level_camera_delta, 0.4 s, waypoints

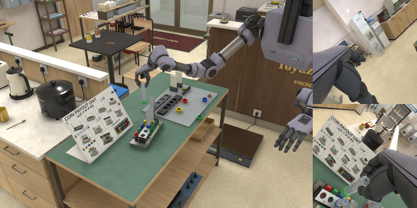R -93 748 1383, 1 100 0, -92 1 40, 18, tips 14 31 124, 22 64 125, 5 63 125, -12 43 56, -28 41 51. L 501 749 862, -29 94 -17, 74 33 59, 96, tips 15 12 123, 26 -105 124, 5 -106 125, -16 -106 122, -40 -102 103. Base. Camera 1116, -1 53 84, 100 3 0

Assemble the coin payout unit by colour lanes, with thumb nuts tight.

R503639487500499501485t504523492i499488496m500489496r500500500l500500500 B500500500
